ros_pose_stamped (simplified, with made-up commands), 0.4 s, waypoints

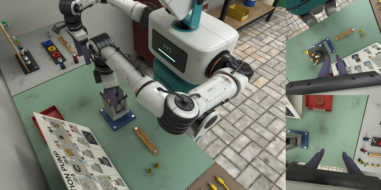R 377 -361 192, 0 0 -100, 4 -100 0, 77. L 401 -17 214, 1 -1 -100, 30 96 0, 24. Base. Camera 574 458 815, -36 -54 -76, -82 57 -1
right_pose: {position: {x: 0.3772, y: -0.3610, z: 0.1922}, orientation: {x: -1.000, y: -0.020, z: -0.001, w: 0.001}}
right_gripper: {position: 0.0771}
left_pose: {position: {x: 0.4011, y: -0.0173, z: 0.2140}, orientation: {x: 0.149, y: 0.989, z: -0.002, w: 0.003}}
left_gripper: {position: 0.0241}
base: {forward: 0.0000, left: 0.0000, turn_left: 0.000}

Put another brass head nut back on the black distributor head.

right_pose: {position: {x: 0.3772, y: -0.3608, z: 0.1923}, orientation: {x: -1.000, y: -0.020, z: 0.000, w: 0.000}}
left_pose: {position: {x: 0.4018, y: 0.0606, z: 0.1901}, orientation: {x: -0.250, y: 0.968, z: 0.001, w: -0.001}}
base: {forward: -0.0001, left: 0.0000, turn_left: 0.000}
